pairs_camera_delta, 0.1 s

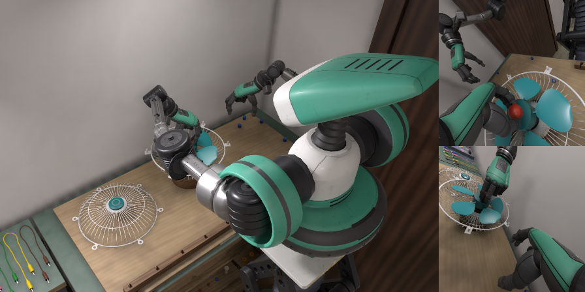R 86 -131 1541, -5 75 66, -98 -16 11, 76, tips 15 1 124, 24 92 125, 6 92 125, -10 40 66, -21 39 60. L -113 -21 1452, -4 74 67, -97 13 -21, 24, tips 15 -25 124, 24 -65 126, 6 -63 125, -10 -43 56, -22 -42 51. Base. Camera 1159, 4 -74 -67

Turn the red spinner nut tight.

R: position x=-1 y=+0 z=-1 grip=+1 thumb thumb_x=+0 thumb_y=-1 thumb_z=+0 index index_x=+0 index_y=+0 index_z=+0 middle middle_x=+0 middle_y=+0 middle_z=+0 ring ring_x=+0 ring_y=+0 ring_z=+0 little little_x=+0 little_y=+0 little_z=-1 | L: position x=-1 y=+1 z=-1 rotation rx=+0.0 ry=-0.7 rz=-0.7 grip=-15 thumb thumb_x=+1 thumb_y=-11 thumb_z=-2 index index_x=-1 index_y=+9 index_z=-2 middle middle_x=+0 middle_y=+5 middle_z=-2 ring ring_x=+0 ring_y=-1 ring_z=+0 little little_x=+1 little_y=+1 little_z=+1 | base forward=+0 left=+0 turn_left=+0.0
